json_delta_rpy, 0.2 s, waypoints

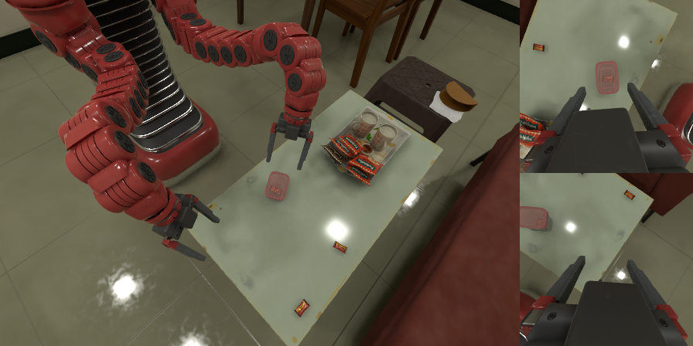R 778 -244 160, 41 23 -88, 50 -87 0, 80. L 756 51 149, 18 -30 -94, -86 -50 -1, 80. Camera 943 -285 724, -31 39 -87, 70 71 6

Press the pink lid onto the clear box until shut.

{"done": true}
